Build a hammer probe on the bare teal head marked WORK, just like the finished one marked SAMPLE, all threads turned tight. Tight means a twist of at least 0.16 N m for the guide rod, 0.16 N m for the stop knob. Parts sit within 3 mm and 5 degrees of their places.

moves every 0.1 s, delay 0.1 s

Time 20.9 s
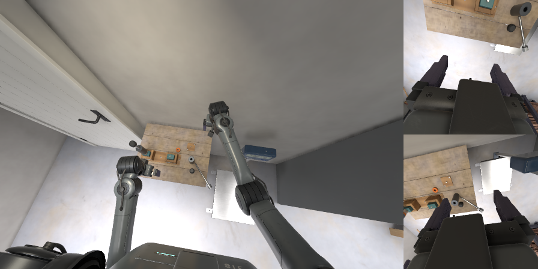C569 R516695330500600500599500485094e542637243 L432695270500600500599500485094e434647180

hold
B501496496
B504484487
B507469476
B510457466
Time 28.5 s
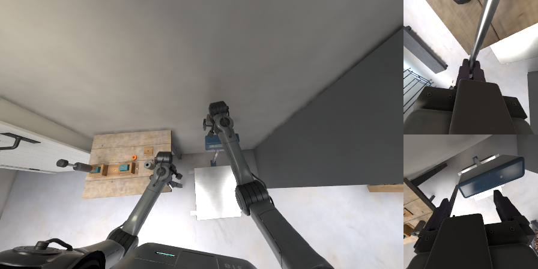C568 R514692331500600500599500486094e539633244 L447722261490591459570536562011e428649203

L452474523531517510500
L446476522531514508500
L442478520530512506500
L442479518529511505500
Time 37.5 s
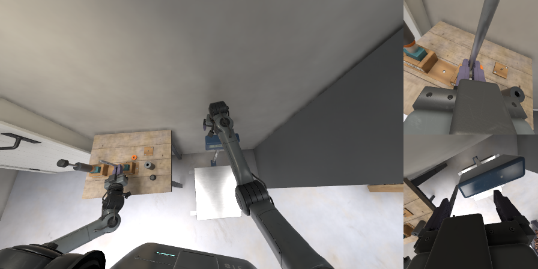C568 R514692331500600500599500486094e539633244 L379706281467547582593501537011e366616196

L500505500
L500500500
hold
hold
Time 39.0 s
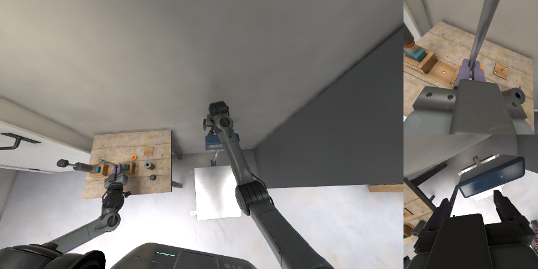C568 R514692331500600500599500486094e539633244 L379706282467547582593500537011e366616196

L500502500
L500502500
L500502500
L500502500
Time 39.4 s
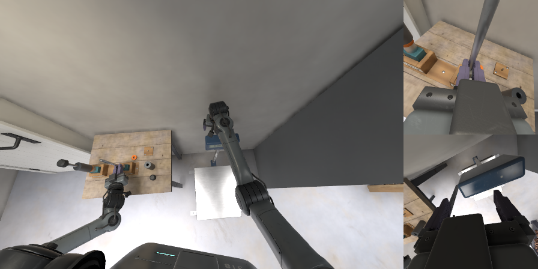C568 R514692331500600500599500486094e539633244 L379707282467547582593500537011e367617196

L500502500
L500502500
L500502500
L499502500
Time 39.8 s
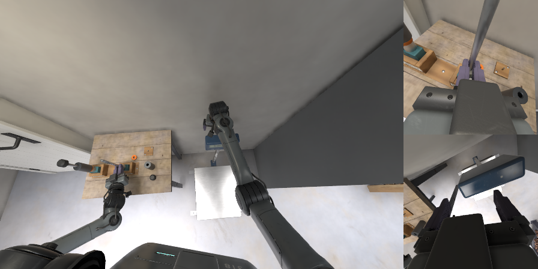C568 R514692331500600500599500486094e539633244 L379709282467547582593500537011e368617196

L500503500
hold
hold
L500502500
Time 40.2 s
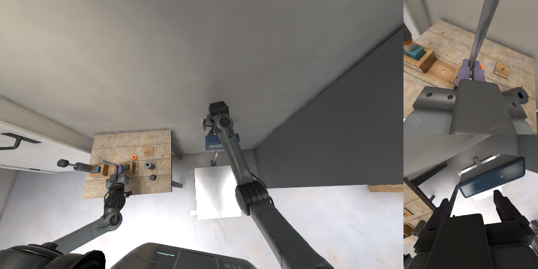C568 R514692331500600500599500486094e539633244 L379709282467546582593500537011e368618196

hold
L500502501
L501502500
L501502499
L500502499
hold
L499502499
hold
L499502500
L499503501
hold
L499502501
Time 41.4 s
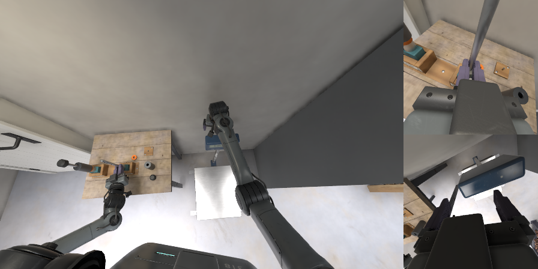C568 R514692331500600500599500486094e539633244 L379709282467546583593500537011e368618195

L500502501
L501502501
L502502501
L502502500
L503502499
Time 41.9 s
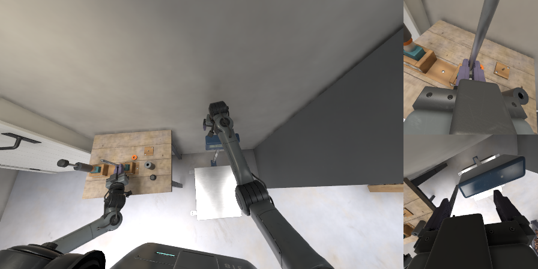C568 R514692331500600500599500486094e539633244 L379709282467546582593500537011e368618196

hold
L503502498
L502502497
L502503496
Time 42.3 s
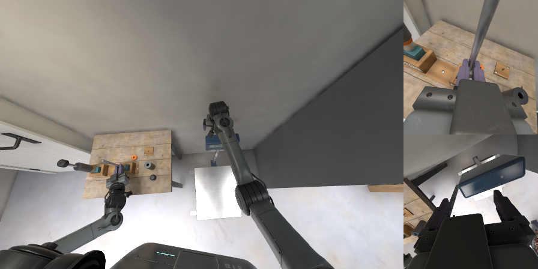C568 R514692331500600500599500486094e539633244 L379709282467546582593501537011e369618195

L501503496
L500503495
hold
L500504496
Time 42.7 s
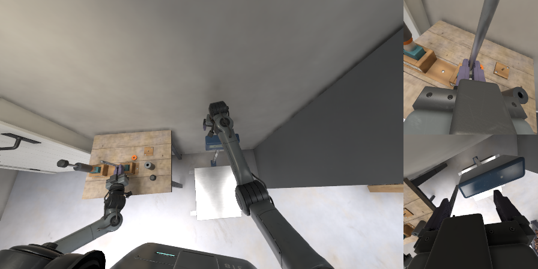C568 R514692331500600500599500486094e539633244 L379709281467545583593500537011e369618195

L498504496
hold
L497503497
L496503498
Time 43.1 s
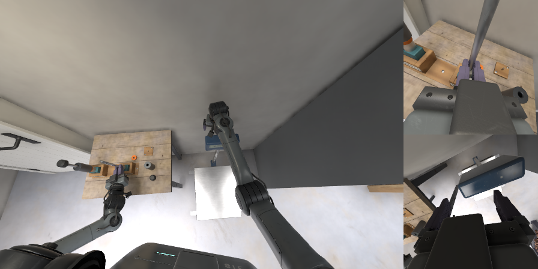C568 R514692331500600500599500486094e539633244 L379709281468545583593500537011e368618195

hold
L496503499
L497503500
L497503500
L497502501
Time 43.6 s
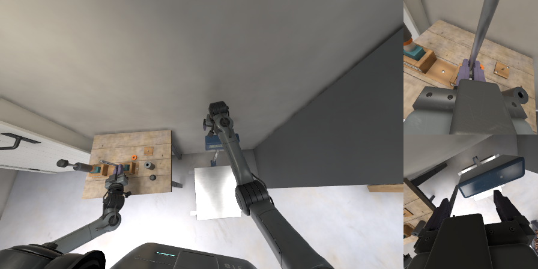C568 R514692331500600500599500486094e539633244 L379709282468546583593500536011e368617195

L497502502
L498502503
L499502503
L499501503
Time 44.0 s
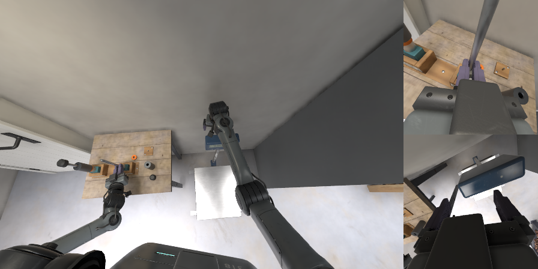C568 R514692331500600500599500486094e539633244 L379709282467546582593500537011e368617196

L500501503
L501501503
L502501502
L503502501
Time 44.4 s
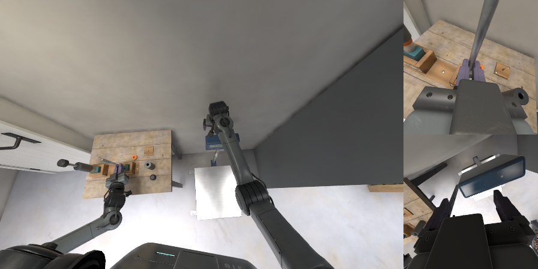C568 R514692331500600500599500486094e539633244 L379709282467547582593501537011e368618196

L504501501
L505502500
L505502499
L504502498
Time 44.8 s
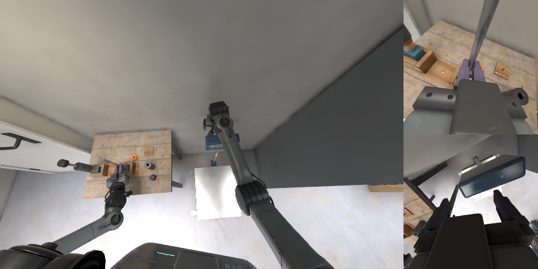C568 R514692331500600500599500486094e539633244 L380709282466546582593501537011e369619195

L505502497
L505503496
L504503495
L503504494
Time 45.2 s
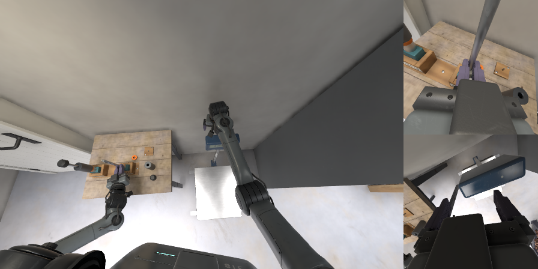C568 R514692331500600500599500486094e539633244 L380709282466545583593501537011e369619195

hold
L503504494
L502504494
L501504494
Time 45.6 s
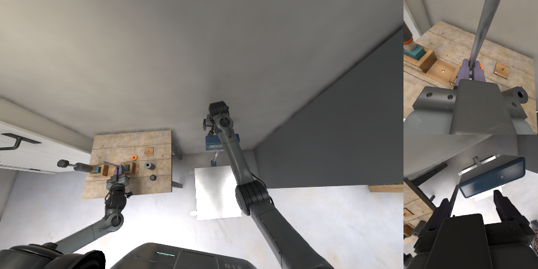C568 R514692331500600500599500486094e539633244 L380709281467545583593500537011e369619194

hold
L500504495
L498504495
L498504496
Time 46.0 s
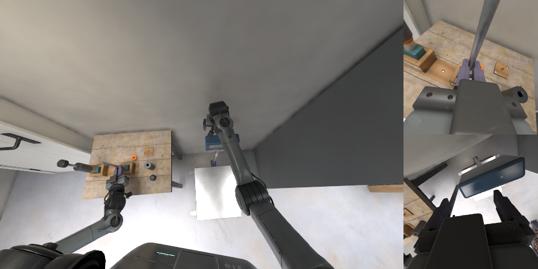C568 R514692331500600500599500486094e539633244 L379709281467545583593499537011e369618194

L497504496
L496504497
L495503497
L495503498
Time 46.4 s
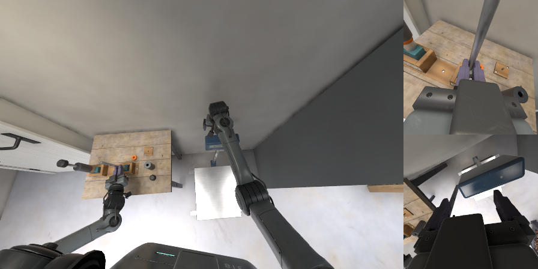C568 R514692331500600500599500486094e539633244 L379709281468545583593499536011e368618194

L494503499
L494503500
L494503501
L493502501
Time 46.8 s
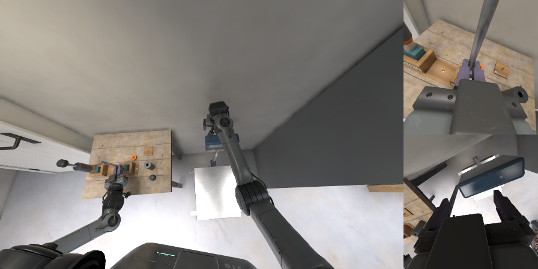C568 R514692331500600500599500486094e539633244 L379709281469546583593499536011e367617195

L493502501
L494502502
L494501503
L495501503
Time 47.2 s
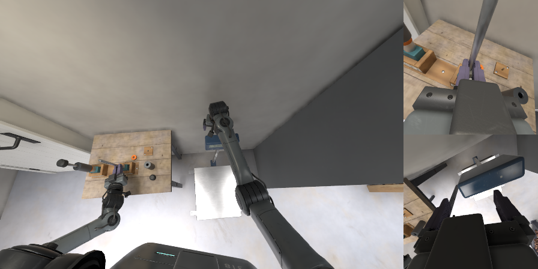C568 R514692331500600500599500486094e539633244 L378709282469546583593499536011e367617195

L495501503
L496501504
L497501504
L498501502
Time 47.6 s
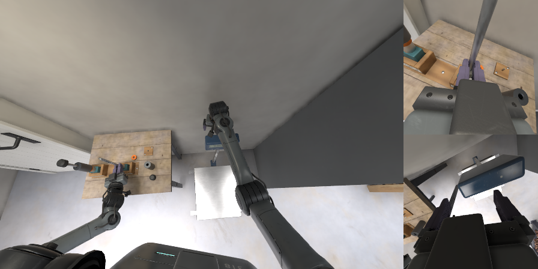C568 R514692331500600500599500486094e539633244 L378709283468547582593499536011e367617196

L499502501
L501501502
L502501501
L502501500
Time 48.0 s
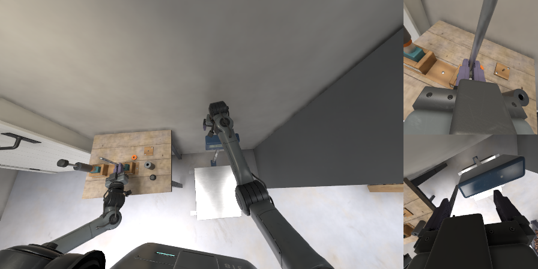C568 R514692331500600500599500486094e539633244 L379709283467546582593501537011e368618196

L503502500
L503502500
L502502500
L501503500
hold
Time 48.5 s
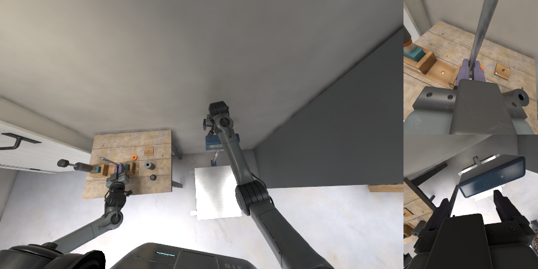C568 R514692331500600500599500486094e539633244 L379709283466546582593501537011e369619195

L501503500499499499500
L501502499
hold
hold
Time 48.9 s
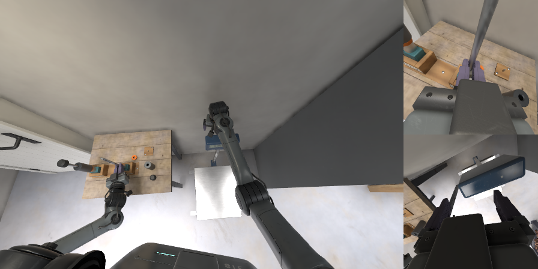C568 R514692331500600500599500486094e539633244 L379709283466546582592501538011e369619195

L503502498
L504503497
L505503497499500499500
L505503496
L506503495
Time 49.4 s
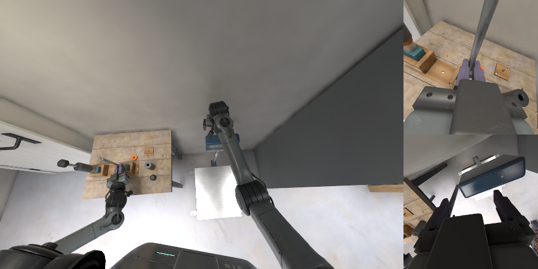C568 R514692331500600500599500486094e539633244 L379709282465545582592501539011e370619195

L507503494
L506503495499500498500
L506504496
L505504496
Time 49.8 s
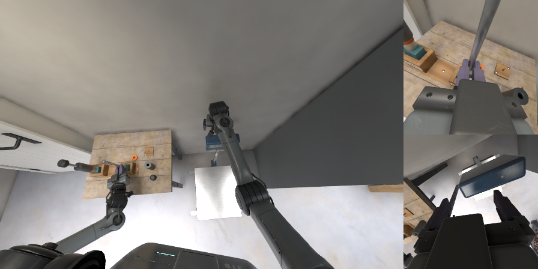C568 R514692331500600500599500486094e540633244 L380709281465545582592501539011e370620194

L505504495
hold
L505504494
L505504494
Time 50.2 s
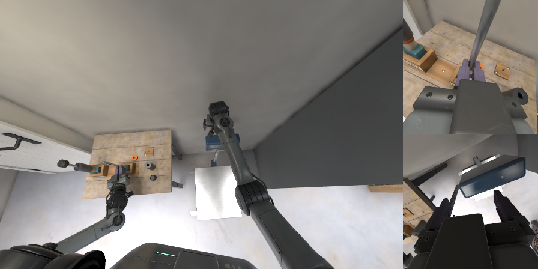C568 R514692331500600500599500486094e540633244 L380709281465545582592501539011e370620194

L503504494
L503504493
L502504493
L501504494
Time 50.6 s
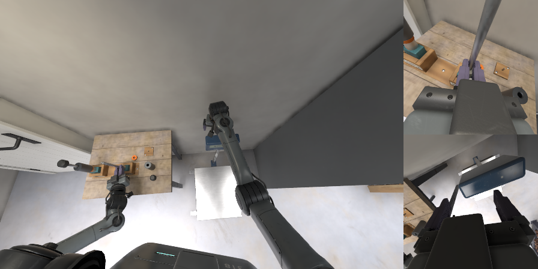C568 R514692331500600500599500486094e539633244 L380709281465545582592500539011e370620193

L500504495
L499504495
L498504495
L497504495
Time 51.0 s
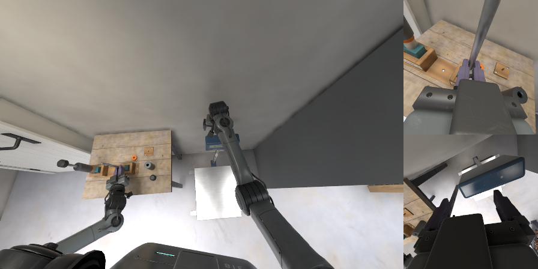C568 R514692331500600500599500486094e539633244 L379709280466545583592499539011e369619193

L497504496
L495503497
L494503497
L494503498
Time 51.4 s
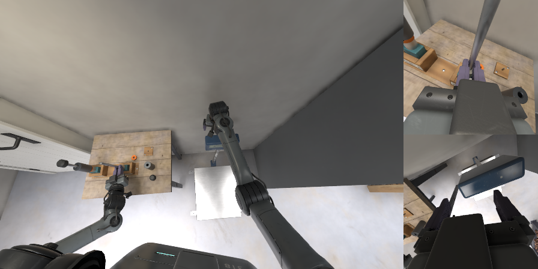C568 R514692331500600500599500486094e539633244 L379709281467546583592498538011e369618194

L493503499
L493503500
L492502501
L492502501
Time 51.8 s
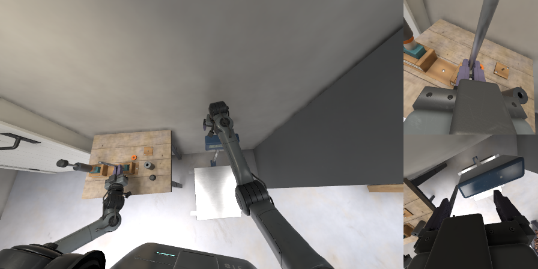C568 R514692331500600500599500486094e539633244 L378709281467546583593498538011e368617194

L492502501
hold
L493501501
L495501501499500503500
L497501501499502503500
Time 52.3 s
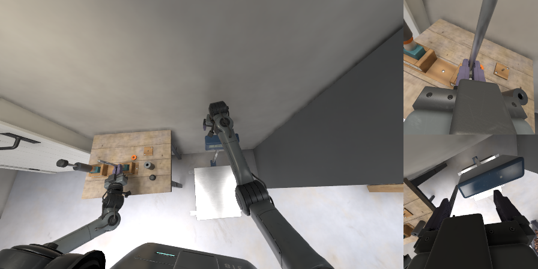C568 R514692331500600500599500486094e539633244 L378709282468546582593498538011e367617195

L498501501499503502500
L499501500499503501500
L500501499499502501500
L501502499500501501500
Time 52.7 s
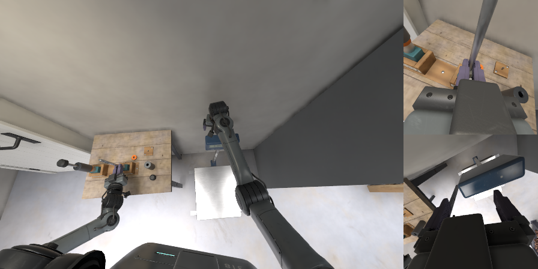C568 R514692331500600500599500486094e539633244 L379709282471547583594499534011e367616195

L501502499500501501500
L499502500499501500500
hold
hold
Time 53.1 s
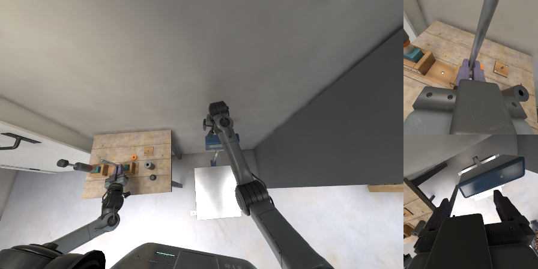C568 R514692331500600500599500486094e539633244 L379709282471546584595500532011e367617195

L499503499
L500502499
hold
L499502499500500500500
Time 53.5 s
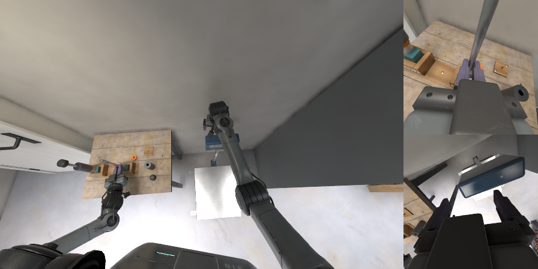C568 R514692331500600500599500486094e539633244 L379709282472546584595500532011e367617195

L501502500
L505502502500500501500
L501501501
L499502500
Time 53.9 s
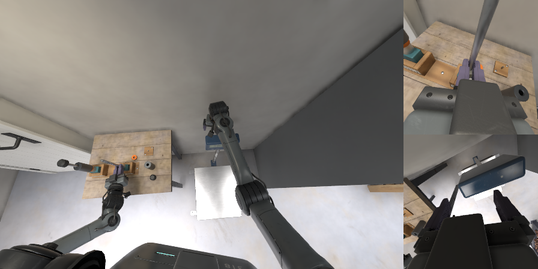C568 R514692331500600500599500486094e539633244 L379709282471545585595501532011e368618195

hold
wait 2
L500502499
L501502500
L503502500
